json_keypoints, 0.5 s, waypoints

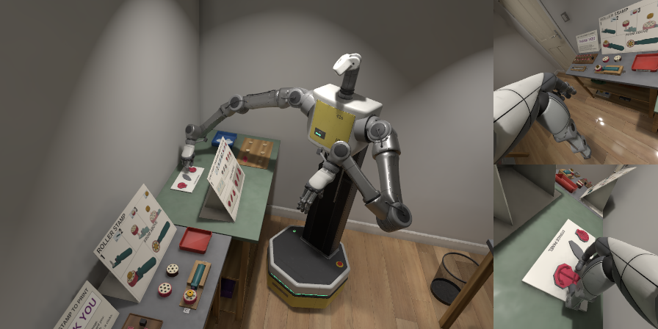R 467 -697 21, -1 2 -100, 85 52 0, 18, tips 16 27 123, 18 74 124, 7 48 71, -11 45 62. L 524 204 395, 0 0 -100, -100 0 0, 104, tips 9 10 133, 25 -112 135, 6 -113 135, -11 -113 131. Base. Camera 1472 722 1273, -60 -56 -57, -72 69 8
{"right": {"points": [468.6, -699.2, 140.6, 451.0, -706.7, 20.7, 483.3, -686.9, 20.7], "thumb": [15.8, 27.1, 122.5], "index": [17.6, 74.5, 123.5], "middle": [6.7, 47.9, 71.4], "ring": [-10.7, 44.6, 62.4]}, "left": {"points": [524.8, 204.2, 515.3, 462.5, 204.4, 395.6, 586.2, 204.3, 395.1], "thumb": [8.8, 10.0, 133.1], "index": [24.9, -112.4, 134.9], "middle": [6.5, -112.6, 135.3], "ring": [-11.3, -113.3, 131.3]}, "base": [0.0, 0.0, 0.000]}

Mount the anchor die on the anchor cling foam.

{"right": {"points": [468.0, -698.8, 147.8, 448.5, -707.2, 27.8, 484.6, -685.1, 27.9], "thumb": [15.0, 23.6, 122.5], "index": [16.7, 77.3, 123.5], "middle": [6.7, 46.5, 79.9], "ring": [-10.7, 43.3, 71.3]}, "left": {"points": [524.8, 204.3, 515.4, 462.6, 204.3, 395.6, 586.3, 204.3, 395.2]}}
